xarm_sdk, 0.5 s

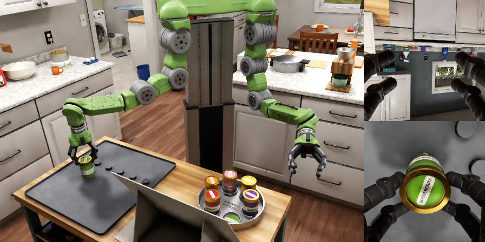R 256 -654 97, 0 -1 -100, -38 92 -1, 43, tips 19 -28 146, 18 31 146, -18 27 146, -18 -25 145. L 618 190 163, 85 -40 -34, 43 90 0, 68, tips 19 42 146, 18 -42 147, -18 -42 147, -18 42 147. Base. Camera 1492 -383 883, -88 12 -46, 16 99 -5
right.set_servo_cartesian([255.6, -654.5, 96.7, -179.7, -0.1, -157.4])
right.set_gripper_position(290)
right.move_thumb(19.3, -28.2, 146.4)
right.move_index(18.4, 30.8, 146.1)
right.move_middle(-18.4, 26.6, 145.8)
right.move_ring(-18.4, -24.6, 145.4)
left.set_servo_cartesian([618.3, 190.3, 163.2, 179.3, 69.9, 153.7])
left.set_gripper_position(456)
left.move_thumb(18.7, 41.9, 146.4)
left.move_index(18.4, -41.7, 146.8)
left.move_middle(-18.4, -42.2, 146.8)
left.move_ring(-18.4, 42.3, 146.9)
base.move(0.0, 0.0, 0.0)

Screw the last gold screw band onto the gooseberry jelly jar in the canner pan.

right.set_servo_cartesian([254.6, -654.4, 90.5, -179.8, 0.0, -220.2])
right.set_gripper_position(188)
right.move_thumb(17.3, 4.7, 131.4)
right.move_index(21.4, -14.3, 124.0)
right.move_middle(-14.4, -13.5, 125.8)
right.move_ring(-14.4, 12.3, 127.3)
left.set_servo_cartesian([618.7, 190.0, 163.2, 179.5, 69.9, 153.9])
left.set_gripper_position(455)
left.move_thumb(18.7, 42.4, 146.2)
left.move_ring(-18.4, 42.2, 146.9)
base.move(-0.1, 0.0, 0.0)
